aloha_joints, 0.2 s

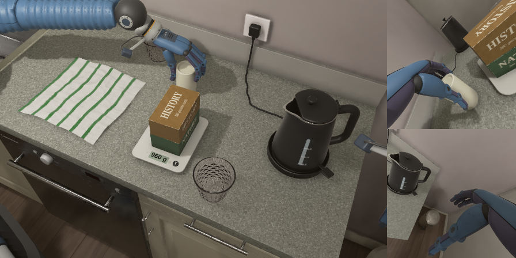R joints -3 118 21 99 106 -57 21, 702 -572 297, 0 0 -100, 100 0 0, 116, tips 15 -27 139, 23 111 142, 6 111 142, -11 111 137. L joints 93 43 -79 100 90 -46 -5, 805 57 73, 13 -22 -97, -48 84 -25, 63, tips 15 -2 144, 23 -79 142, 6 -81 142, -10 -78 137. Torso joints 229. Camera 238 -537 853, 44 44 -78, 70 -71 0
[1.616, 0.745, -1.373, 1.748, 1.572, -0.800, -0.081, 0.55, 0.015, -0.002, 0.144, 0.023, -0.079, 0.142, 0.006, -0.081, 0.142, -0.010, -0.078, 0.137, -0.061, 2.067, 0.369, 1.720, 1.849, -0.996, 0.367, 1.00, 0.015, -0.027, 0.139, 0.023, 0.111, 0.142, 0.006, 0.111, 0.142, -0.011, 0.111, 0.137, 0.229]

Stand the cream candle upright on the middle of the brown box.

[1.632, 0.743, -1.361, 1.750, 1.580, -0.821, -0.072, 0.42, 0.016, -0.017, 0.146, 0.022, -0.067, 0.140, 0.006, -0.074, 0.141, -0.010, -0.075, 0.136, -0.059, 2.066, 0.368, 1.721, 1.848, -0.996, 0.367, 1.00, 0.015, -0.027, 0.139, 0.023, 0.111, 0.142, 0.006, 0.111, 0.142, -0.011, 0.111, 0.137, 0.229]
